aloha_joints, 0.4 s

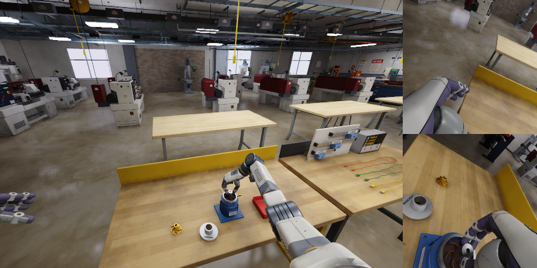R joints 39 41 10 43 60 -87 -81, 566 -555 1014, 0 0 -100, 70 72 0, 16, tips 15 30 124, 25 60 125, 6 61 125, -10 43 56, -22 42 51. L joints 43 18 -3 107 48 -93 60, 612 144 1314, 9 -81 -58, -97 -20 14, 96, tips 15 12 123, 21 -106 124, 4 -106 125, -13 -107 122, -28 -104 102. Torso joints 896. Base. Camera 126 -53 1643, 75 -53 -40, -57 -82 0
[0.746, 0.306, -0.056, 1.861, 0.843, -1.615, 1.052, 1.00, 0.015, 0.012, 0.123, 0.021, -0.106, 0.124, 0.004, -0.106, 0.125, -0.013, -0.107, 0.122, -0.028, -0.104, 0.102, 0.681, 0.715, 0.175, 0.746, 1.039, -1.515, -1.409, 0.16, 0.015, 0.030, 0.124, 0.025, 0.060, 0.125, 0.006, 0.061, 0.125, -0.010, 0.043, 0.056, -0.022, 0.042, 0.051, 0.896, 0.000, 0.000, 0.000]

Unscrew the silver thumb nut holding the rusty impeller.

[0.746, 0.307, -0.056, 1.861, 0.844, -1.615, 1.052, 1.00, 0.015, 0.012, 0.123, 0.021, -0.106, 0.124, 0.004, -0.106, 0.125, -0.013, -0.107, 0.122, -0.028, -0.104, 0.102, 0.470, 0.660, 0.310, 1.065, 0.915, -1.365, -0.943, 0.29, 0.015, 0.023, 0.124, 0.025, 0.068, 0.126, 0.007, 0.068, 0.125, -0.010, 0.042, 0.058, -0.022, 0.041, 0.053, 0.896, 0.000, 0.000, 0.000]
